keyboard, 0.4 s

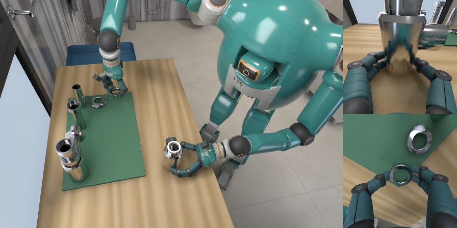R -180 683 666, -1 100 -2, -79 0 61, 41, tips 0 -28 144, 12 29 146, -12 31 146. L 63 723 376, -95 27 -15, -16 1 99, 54, tips 0 36 145, 12 -36 146, -12 -35 146. Base. Camera 1508, 6 77 63, 100 -7 0

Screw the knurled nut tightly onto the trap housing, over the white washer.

R> d20 r79 s23 x15 L> x15
